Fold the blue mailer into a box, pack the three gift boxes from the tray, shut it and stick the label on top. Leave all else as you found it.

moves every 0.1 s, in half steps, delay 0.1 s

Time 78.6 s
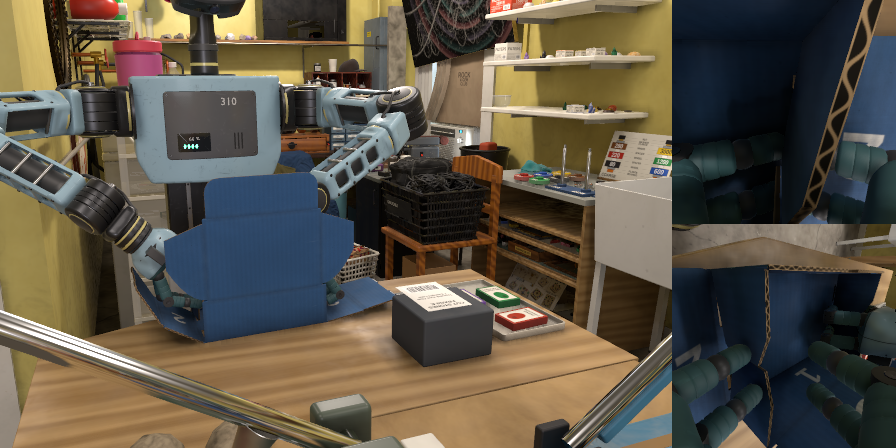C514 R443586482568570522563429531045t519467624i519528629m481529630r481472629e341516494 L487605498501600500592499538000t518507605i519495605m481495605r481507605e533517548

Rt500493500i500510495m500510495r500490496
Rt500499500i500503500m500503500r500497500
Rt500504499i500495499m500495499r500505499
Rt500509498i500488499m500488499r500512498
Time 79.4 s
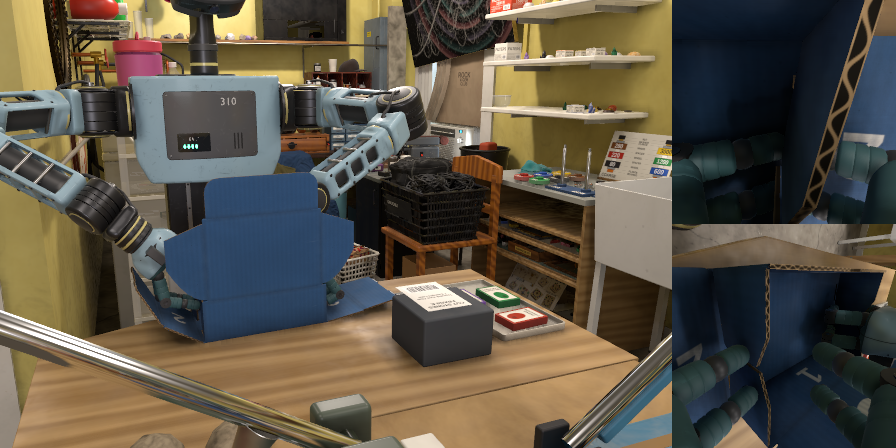C514 R443586482568570521563429531047t519467623i519530627m481530628r481470627e341516494 L487605498501600500592499538000t518507605i519495605m481495605r481507605e533517548

R502452501500500504500t500501498i500500499m500500499r500500499
R502412501501500507500t500499494i500504491m500505491r500496491
R498386499501500507500m500504491r500496492
R485384495i500503492m500503492r500497493
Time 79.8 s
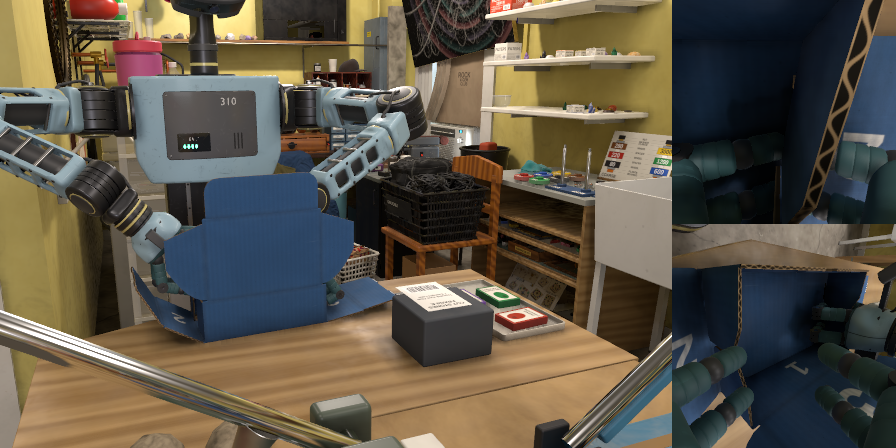C514 R443577482566572521565431531051t519466620i519533624m481533624r481467623e340512494 L487605498501600500592499538000t518507605i519495605m481495605r481507605e533517548

R459402484502500501500t500506498i500491498m500491498r500508498
R452432480t500499500i500500498m500500498r500500498
Rt500499500
R484488493
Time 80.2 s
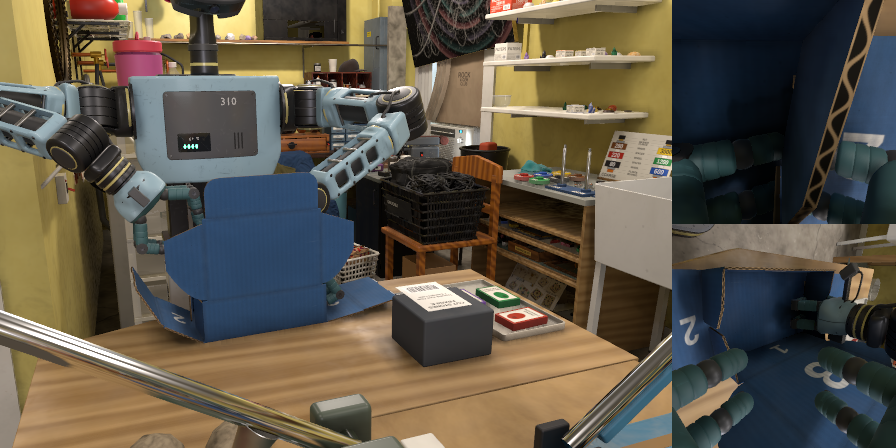C514 R437561480566572521566431530050t519466618i519533619m481533619r481468618e333507499 L487605498501600500592499538000t518507605i519495605m481495605r481507606e533517548

Rr500497500
hold
hold
L500500500
hold
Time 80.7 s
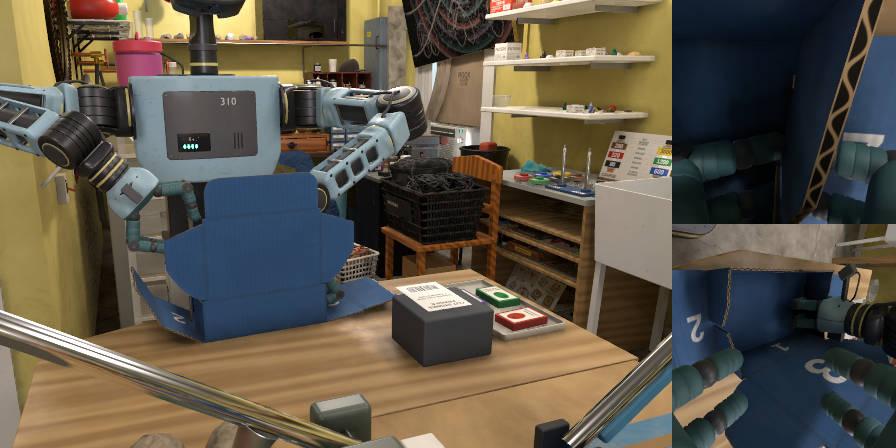C514 R436561479566572522566431530054t519465618i519535618m481535618r481465618e333507499 L487605498501600500592499538000t518507605i519495605m481495605r481507606e533517548

hold
hold
hold
hold
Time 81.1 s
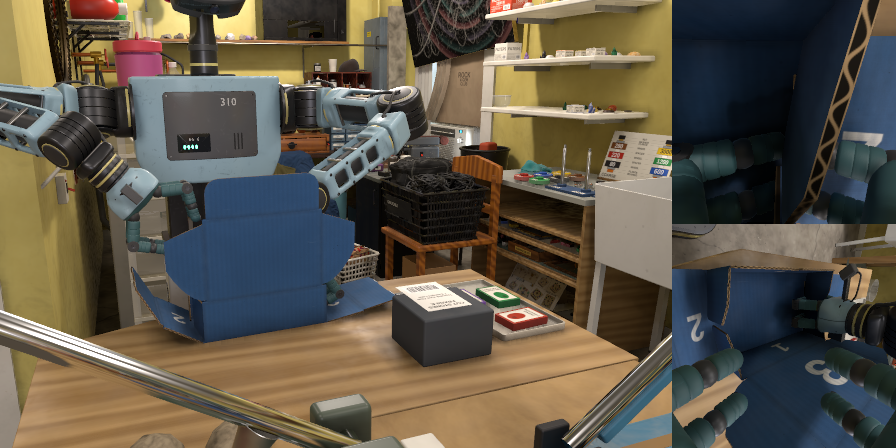C514 R436561479566572522566431530054t519465618i519535618m481535618r481465618e332507500 L487605498501600500592499538000t518507606i519495606m481495605r481507606e533517548

hold
R477494492 L499514502
R456490482 L499522502
R439486474
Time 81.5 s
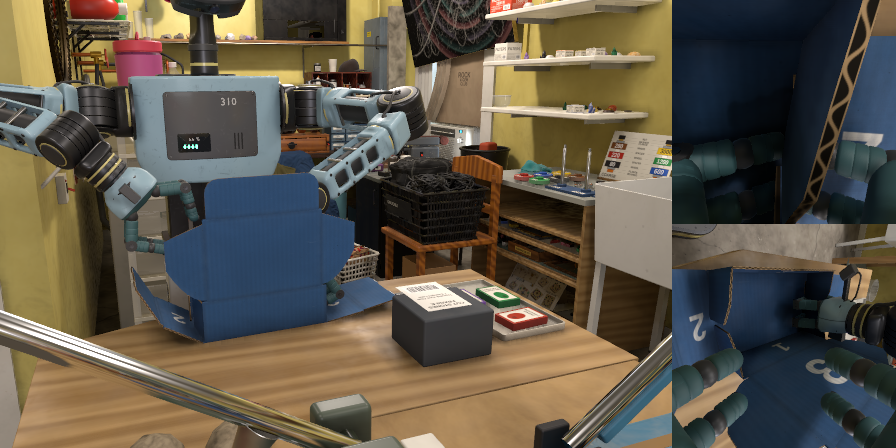C514 R434560478566572522566431530054t519465618i519535618m481535618r481465618e330507501 L487605498501600500592499538000t518507606i519495606m481495605r481507606e533517548

R437488474
R456492480500498500500 L499520502
hold
R494500495
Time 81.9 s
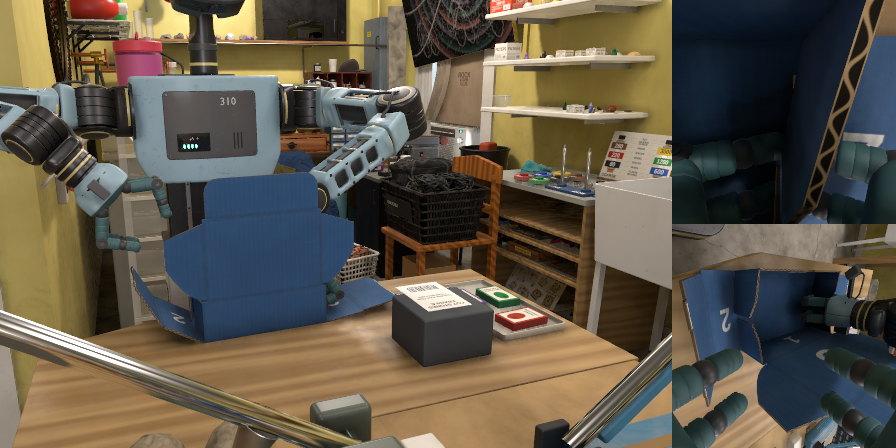C514 R425559475566572522565431530054t519465618i519535618m481535618r481465618e327508504 L487605498501600500592499538000t518507605i519495605m481495605r481507606e533517548

hold
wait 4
R502498501
hold
hold
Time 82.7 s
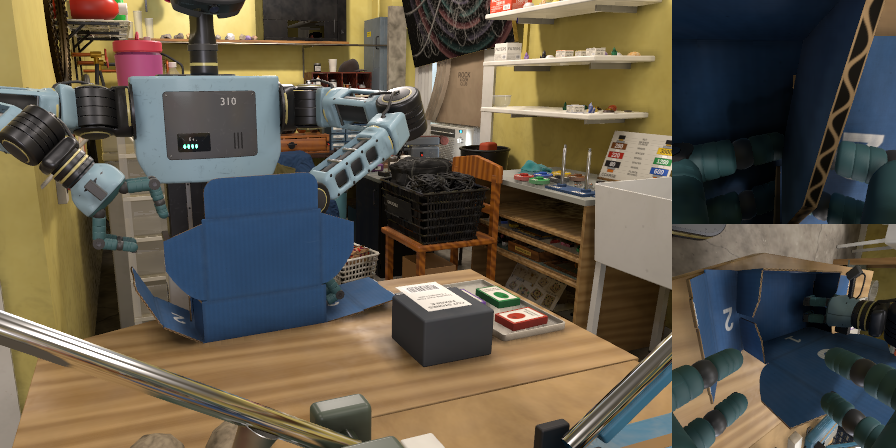C514 R425559475566572522565431531054t519465618i519535618m481535618r481465618e326509505 L487605498501600500592499538000t518507605i519495605m481495605r481507606e533517548

R502500501
hold
hold
R475534488501500498500t500496504i500504504m500504504r500496504
R446568473500500496500
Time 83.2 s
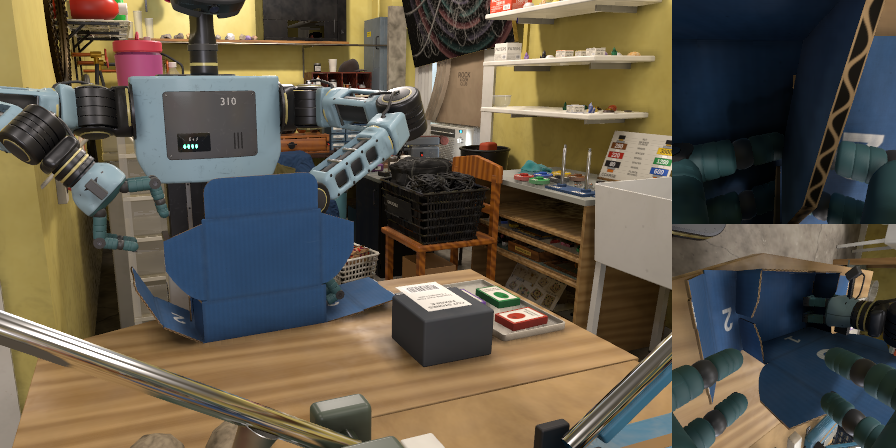C514 R424559474566572522565431531055t519464618i519536618m481536618r481464619e326509505 L487605498501600500592499538000t518507605i519495605m481495605r481507606e533517548

R424594463501500494500
R418604463
R431610468500500496500
R449612477t500499502i500501502m500501502r500499502
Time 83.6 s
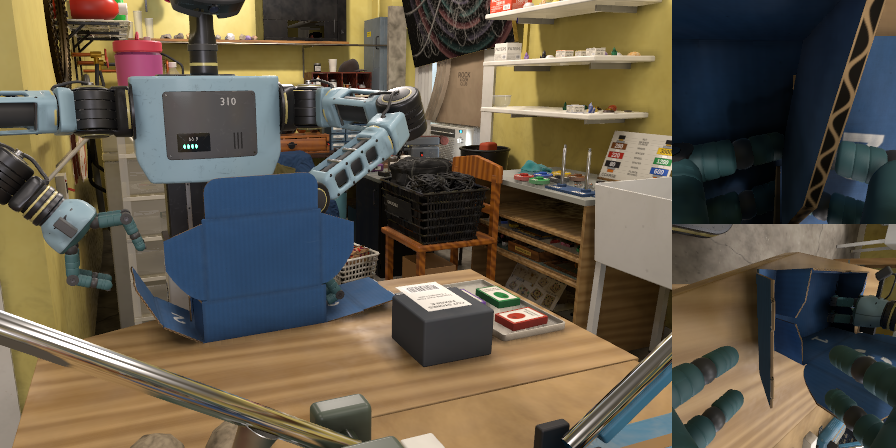C514 R413573469568570523563428530062t519461621i519539622m481539622r481461622e323513507 L487605498501600500592499538000t518507605i519495605m481495605r481507606e533517548

R489598495499500497500
R528576511502500496500
R559538525504500491500e528508473
R576506530506500487500
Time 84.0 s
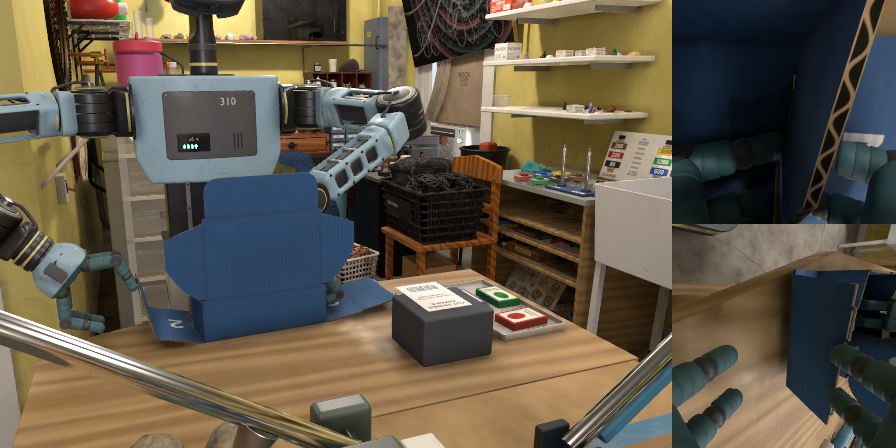C514 R412589469570567523561426530064t519460623i519540623m481541623r481460624e325518506 L487605498501600500592499538000t518507605i519495605m481495605r481507606e533517548

R584484534506500483500
R585480535506500481500t500504495i500496495r500505494
R586482537t500506499i500491499m500490499r500509499
R586486537503500493500t500506499i500490499m500489498r500510499
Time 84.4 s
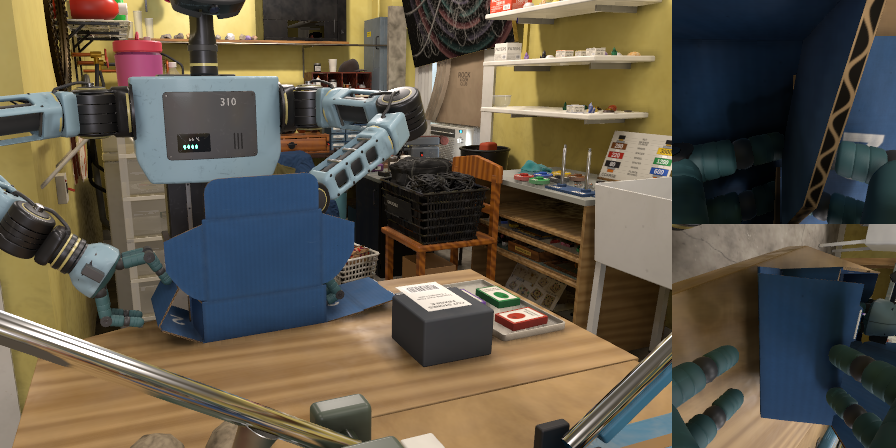C514 R426587474576560526553420528060t519462621i519538622m481540624r481462622e329519502 L487605498501600500592499538000t518507605i519495605m481495605r481507605e533517548

R584490538498500504500t500499499i500501499m500498496r500499499
R578496536494502513500i500505499
R564504529490502526500i500507498m500505498r500493498
R547512522486504535500i500505498
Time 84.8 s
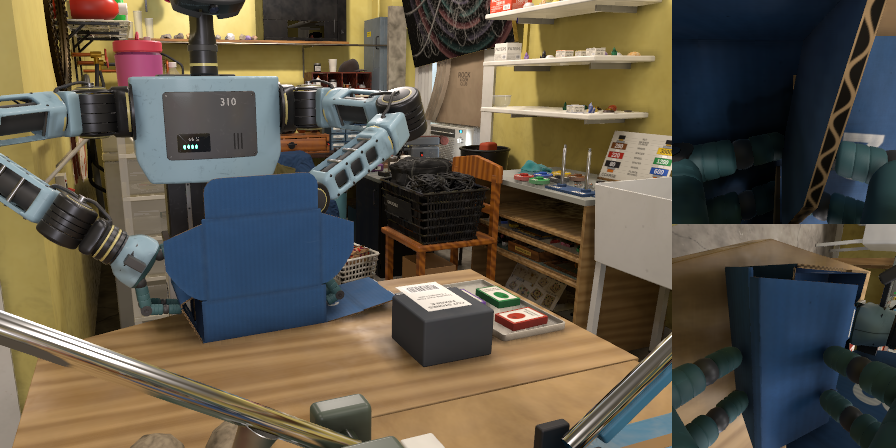C514 R439586480574562525556422528057t519463620i519536621m481536620r481464620e336518497 L487605498501600500592499538000t518507605i519495605m481495605r481507605e533517548

R531518514484502541500i500504498r500497499
R521520507482504540500r500498499e578426474
R510514502486502531500r500501500e556450484
R504508500t500500501i500503500
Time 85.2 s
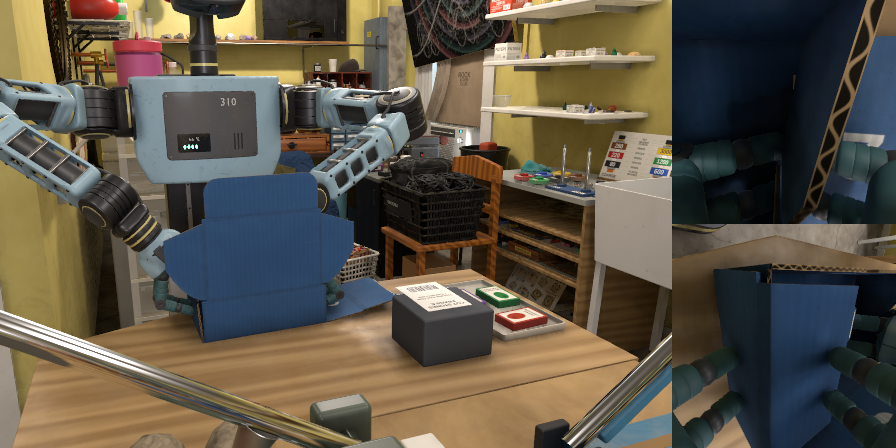C514 R445589482558580517573440534059t519462620i519538619m481537620r481462620e350505490 L487605498501600500592499538000t518507605i519495605m481495605r481507605e533517548

Ri500503500
hold
hold
Ri500503500
R502508501497502507500t500502500i500497500m500497500r500504500
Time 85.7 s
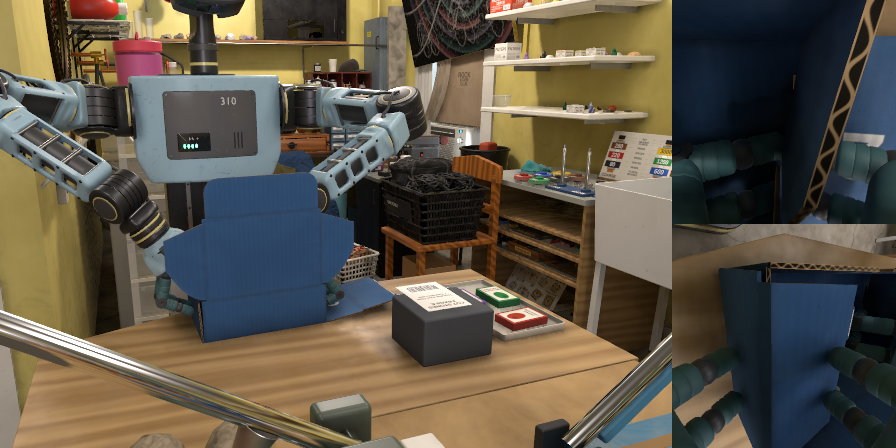C514 R444589482555582516574443535060t519462620i519538619m481537620r481462620e351504490 L487605498501600500592499538000t518507605i519495605m481495605r481507605e533517548

R504518502493502521500t500505499i500492499m500493499r500508499e541478492
R504524500488502532500e553480489
R504526500485502533500e553488489
R503526499487502529500t500502499i500495499m500497499r500503499e548494491
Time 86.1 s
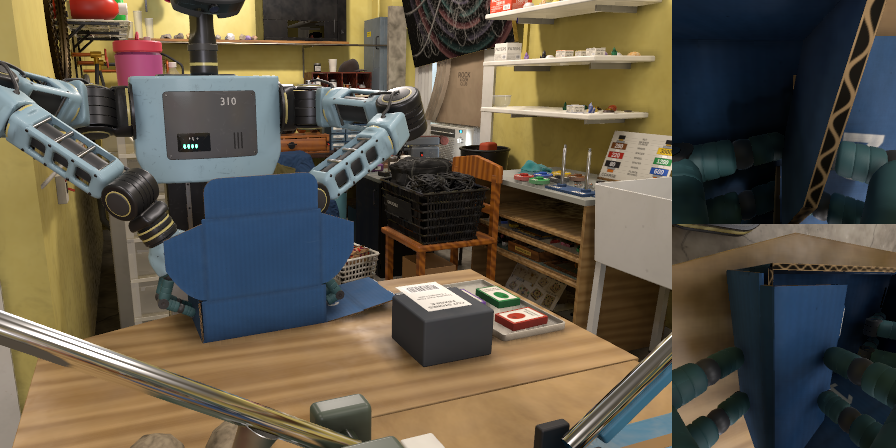C514 R444592482546588512581453536051t519466620i519533619m481532619r481468619e356502489 L487605498501600500592499538000t518507605i519495605m481495605r481507605e533517548

R501526498489502524500i500496499m500498499r500503499e543498493
R499524497491502520500t500501499i500497499e536500494
R497520497493502516500t500501499i500498499m500499499r500502499e528504495
R497514497494502513500i500498498m500499498r500502498e520508496
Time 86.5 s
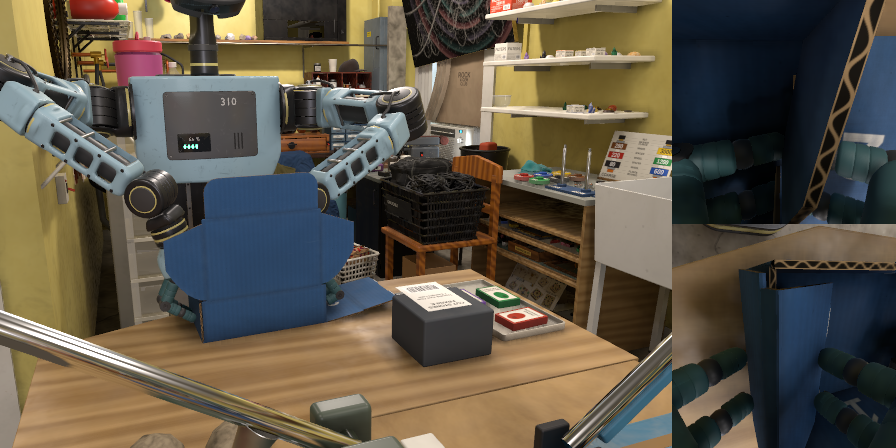C514 R444596482532595505587468538046t519468619i519530617m481530618r481470618e364501487 L487605498501600500592499538000t518507605i519495605m481495605r481507605e533517548

R498510499496502509500t500501498m500499498e508508497
Ri500498498m500499498e505504498
R500504500499500502500t500501498m500498498r500502498
Rt500502498i500497498m500498498r500502498
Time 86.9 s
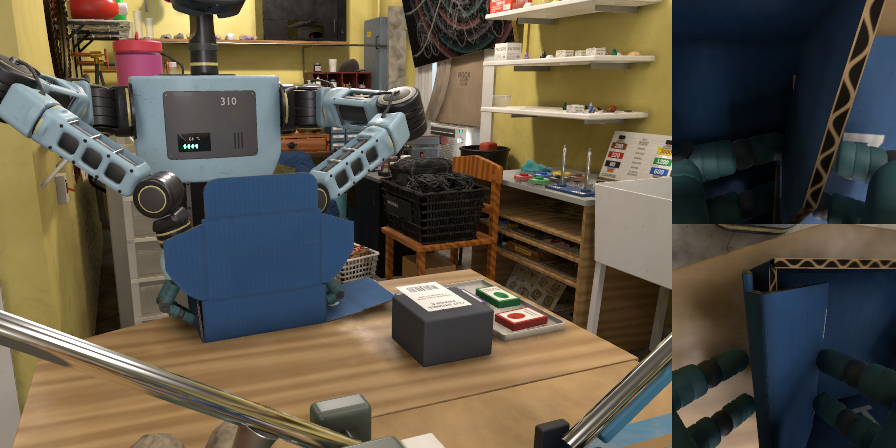C514 R444597482529596504589472537043t519469617i519528616m481529616r481471616e365502487 L487605498501600500592499538000t518507605i519495605m481495605r481507605e533517548

Rm500498498r500503498
Rt500502499i500496498m500498498r500503498
Rt500503498i500495497m500497497r500504497 L500500500
Rt500503498i500494497m500496498r500505497
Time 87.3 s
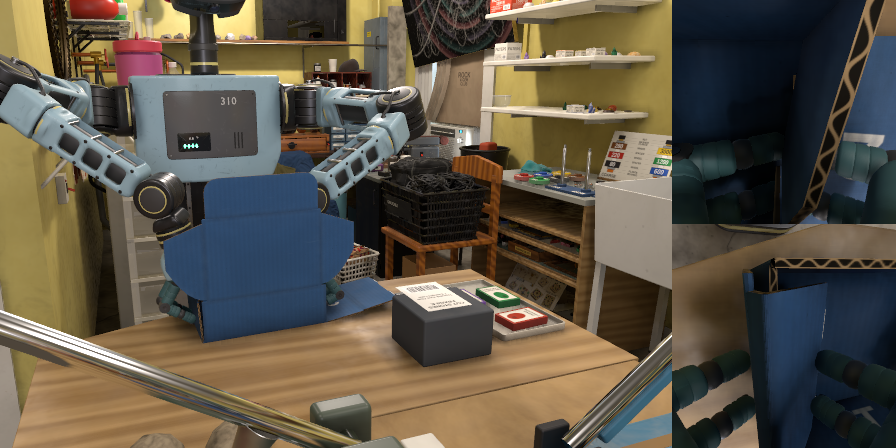C514 R444598482528596504588472537040t519472615i519527614m481526614r481473614e365502487 L487605498501600500592499538000t518507605i519495605m481495605r481507606e533517548

Rt500504498i500493497m500495498r500506497
Rt500504498i500493496m500494497r500507496
Rt500504498i500493496m500494497r500508496
Rt500504497i500494496m500495496r500508495
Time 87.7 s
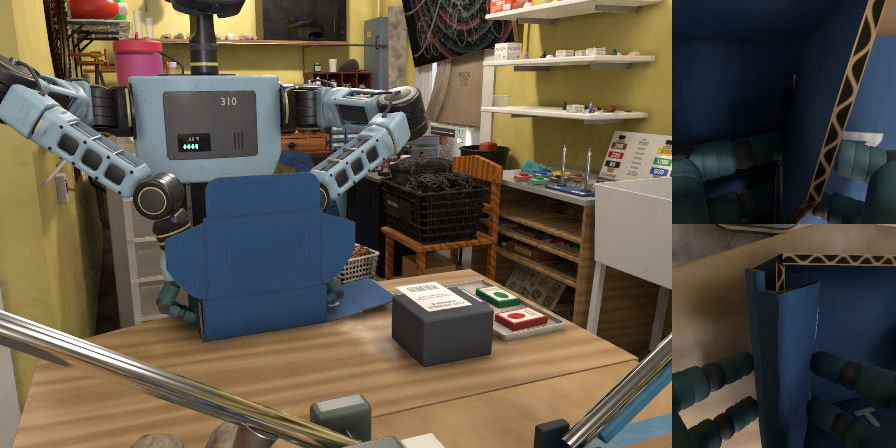C514 R444598481528596504589472537031t519475612i519522611m481522612r481476612e365502487 L487605498501600500592499538000t518507606i519495606m481495605r481507606e533517548

Rt500506494i500493494m500494494r500509493
Rt500507494i500493494m500493494r500510493
Rt500510495i500489494m500490494r500513493
Ri500491495
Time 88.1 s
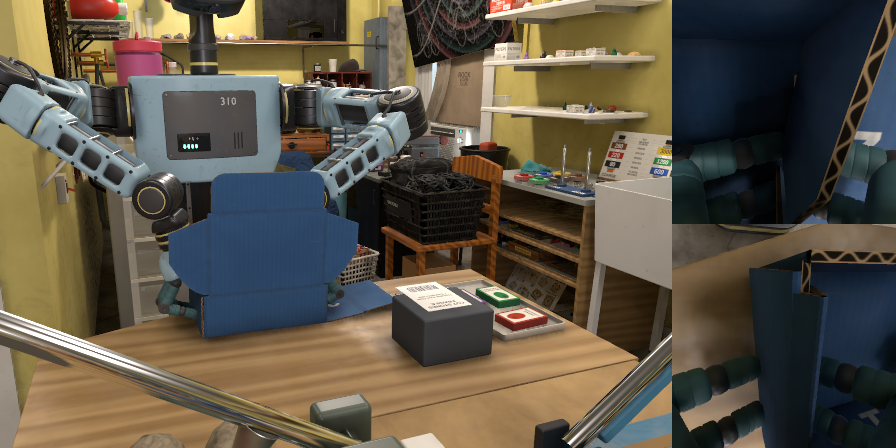C514 R443598481528596504589472537019t519481607i519516607m481516607r481482607e365502487 L487605498501600500592499538000t519507606i519495606m481495605r481507606e533517548

Rt500506498i500492496m500493496
Ri500495497m500495497r500507497
Rt500501500i500498499m500498499r500504499
Rt500500501i500499500m500500499r500502500
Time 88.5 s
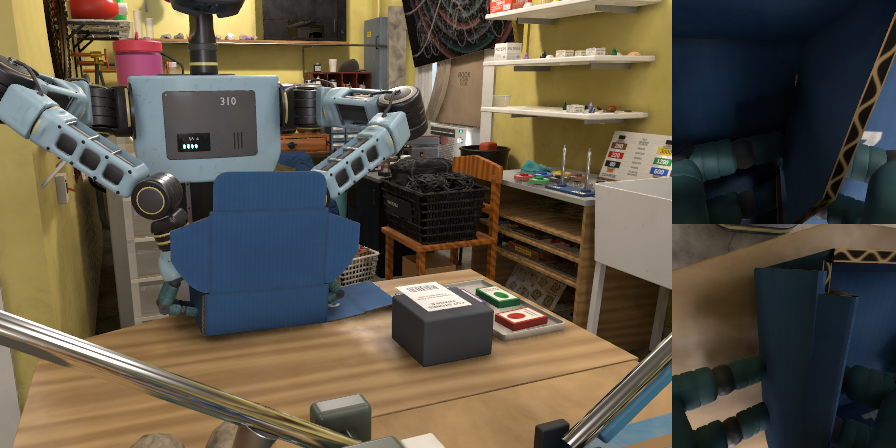C514 R443598481528596504589472537014t519484607i519514607m481514606r481484606e365502487 L487605498501600500592499538000t519507606i519495606m481495605r481507606e534517548

R505502504499500502500t500499501i500502501m500502501r500500501 L499508502
R503510503497500507500t500499501i500502501m500502501r500500501e517506497 L498518504
R501514503494500513500t500503499i500497498m500497498r500506498e524512496 L498522504
R499514502493500515500t500509494i500488492m500488492r500515491e524514496
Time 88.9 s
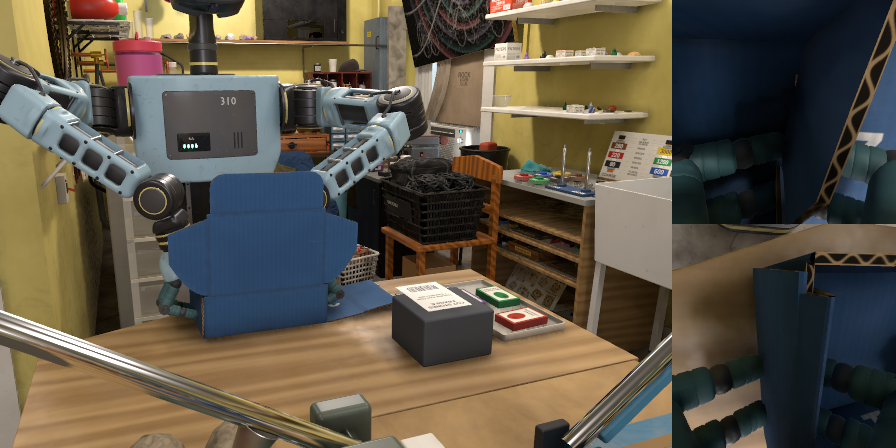C514 R443598481526596503589474538020t519481609i519516608m481516608r481481609e366502487 L487605498501600500592499538000t518507606i519495606m481495605r481507606e533517548

R498512499493502515500t500510493i500487491m500488491r500516489e521512497
R500508500493502515500t500511494i500487492m500488493r500517489e523510497
R500506500493502515500e525506498
R502506501495500515500
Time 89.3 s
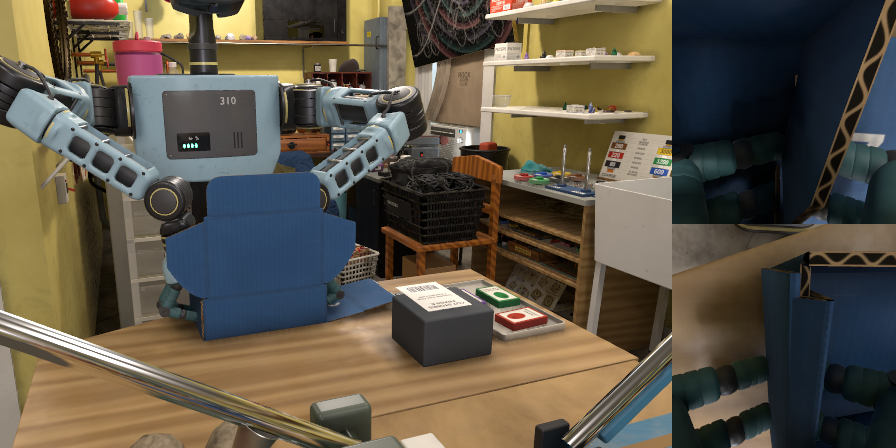C514 R442601481518598499591483537008t519486606i519510605m481510605r481487606e369504486 L487605498501600500592499538000t518507605i519495605m481495605r481507606e533517548

R502506501495500515500i500491494m500491494 L498520504
R502504501493500516500r500513491e525508498
R502504501493500516500t500507495i500491493r500513490
R502504501493502515500m500491494r500513490e521512498
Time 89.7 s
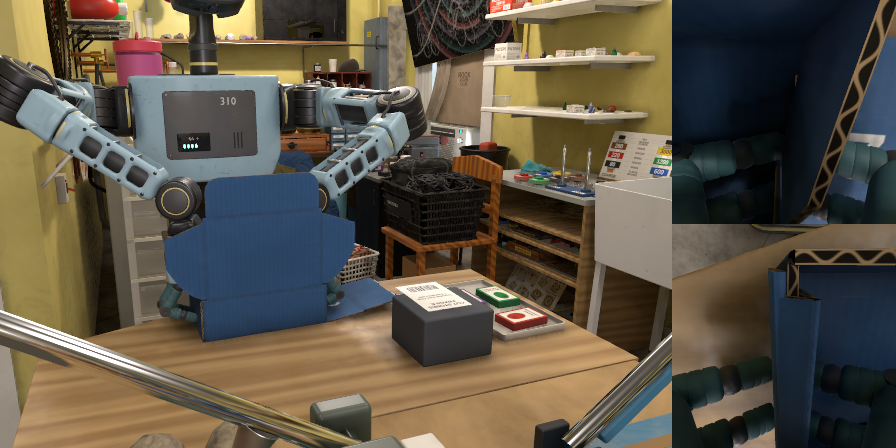C514 R441602480508600496593494537004t519488606i519508605m481508604r481489606e373504486 L487605498501600500592499538000t518507605i519495605m481495605r481507606e533517548

R502504501494500513500i500491493r500514489
Rt500507494m500491493
Ri500491493r500514488
Rt500508494i500490493m500490493r500515487
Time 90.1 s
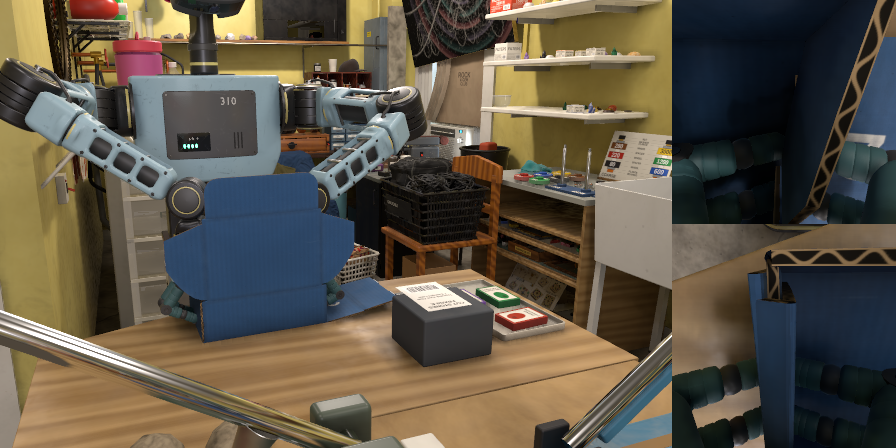C514 R441602480503600493593499537003t519488606i519508604m481508604r481489606e375505486 L487605498501600500592499538000t518507605i519495605m481495605r481507606e533517548

hold
Rt500508493i500489492r500516486
Rt500509493m500489492
R502510501r500516485
R499518502t500509492r500517484
R499526502e503524497
R497534501t500507494i500491494m500491494r500514488e502532496
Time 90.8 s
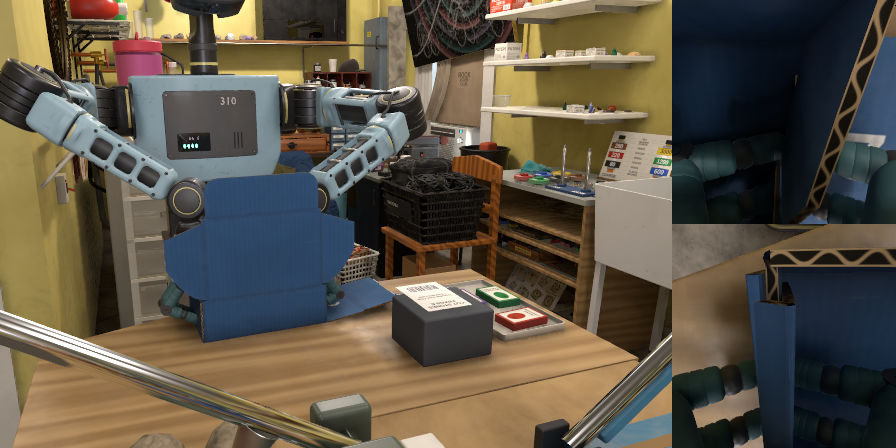C514 R441602480503600493593500537003t519489605i519507603m481507603r481489605e375506486 L487605498501600500592499538000t518507605i519495605m481495605r481507606e533517548

R497538501t500503498i500497498m500497498r500506496e502532496
R497540501t500499500i500501501m500501501r500499501
hold
hold
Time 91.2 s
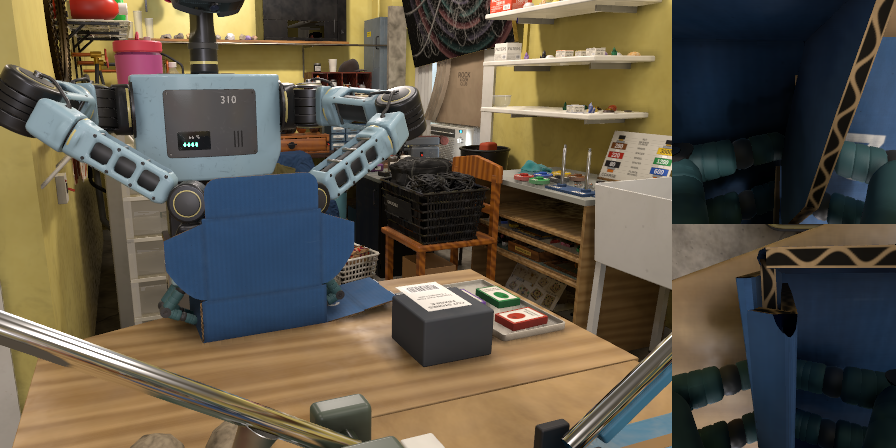C514 R441604480503600493593500537005t519487606i519508602m481509602r481488603e375508486 L487605498501600500592499538000t518507605i519495605m481495605r481507606e533517548

hold
R498520499
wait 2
Rt500501501i500500503m500500503r500502501 L498514504t500493496i500511492m500510492r500488492
Rt500506497i500492497m500492498r500510495 L498506504t500499499i500501499m500501499r500499499
